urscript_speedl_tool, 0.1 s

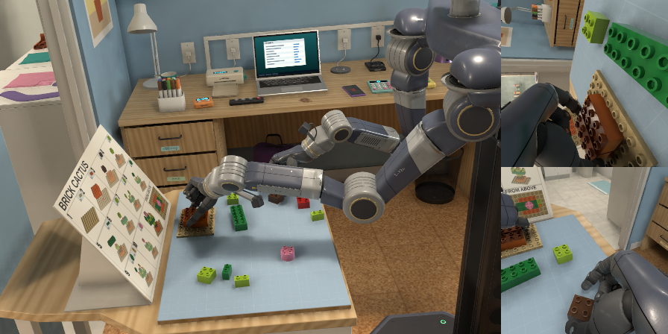R 14 727 1288, -37 82 -44, -76 1 65, 28, tips 15 17 125, 15 75 126, 6 43 74, -10 40 66, -22 39 60. L -213 736 1196, -65 76 -3, 4 -1 -100, 39, tips 15 -11 124, 15 -84 125, 6 -45 63, -10 -42 56, -22 -42 51. Base. Camera 1606, -4 45 89, 100 8 0

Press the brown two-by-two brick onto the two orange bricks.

speedl(in_tool([-0.026, 0.003, 0.043, 0.00, 0.00, 0.00]), a=5) # right
rq_move(196) # right
set_thumb([0.000, 0.011, 0.000]) # right
set_index([0.000, -0.015, 0.000]) # right
set_middle([0.000, 0.000, 0.000]) # right
set_ring([0.000, 0.000, 0.000]) # right
set_little([0.000, 0.000, 0.000]) # right
speedl(in_tool([0.000, 0.000, 0.000, 0.00, 0.00, 0.00]), a=5) # left
rq_move(192) # left
set_thumb([0.000, 0.000, 0.000]) # left
set_index([0.000, 0.000, 0.000]) # left
set_middle([0.000, 0.000, 0.000]) # left
set_ring([0.000, 0.000, 0.000]) # left
set_little([0.000, 0.000, 0.000]) # left
set_base([0.000, 0.000, 0.00])
